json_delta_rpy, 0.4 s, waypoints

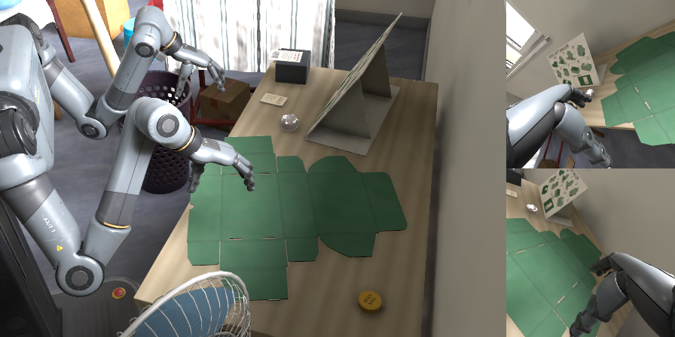R 465 -266 201, 0 0 -100, 100 0 0, 96, tips 17 -13 122, 29 106 123, 6 107 125, -18 107 121. L 504 111 207, 0 0 -100, -100 0 0, 96, tips 17 13 122, 29 -106 123, 6 -107 125, -18 -107 121. Base. Camera 312 -1073 926, 21 74 -64, 96 -29 -2

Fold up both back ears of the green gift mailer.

{"right": {"position": {"x": -0.2, "y": 0.6, "z": 0.0}}, "left": {"position": {"x": -0.3, "y": 0.8, "z": -0.1}, "rotation": {"roll": 0.0, "pitch": -0.1, "yaw": 0.0}}, "base": {"forward": 0.0, "left": 0.0, "turn_left": -9.4}}
